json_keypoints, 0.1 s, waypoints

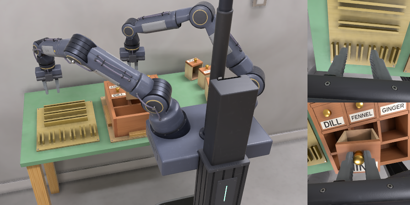R 371 233 266, 0 0 -100, -15 -99 0, 18. L 406 606 205, 0 0 -100, -1 -100 0, 40. Base. Camera -1039 509 1147, 78 -21 -59, -26 -97 0
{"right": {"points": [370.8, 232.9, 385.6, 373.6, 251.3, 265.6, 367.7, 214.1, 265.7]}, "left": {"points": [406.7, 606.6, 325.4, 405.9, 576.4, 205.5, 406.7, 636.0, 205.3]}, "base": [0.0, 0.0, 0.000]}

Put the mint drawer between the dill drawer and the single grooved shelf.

{"right": {"points": [374.7, 282.3, 380.7, 375.9, 292.4, 260.7, 374.9, 272.5, 260.7]}, "left": {"points": [407.0, 607.3, 325.3, 406.1, 576.5, 205.6, 406.9, 636.1, 205.0]}, "base": [-0.2, 0.0, 0.000]}
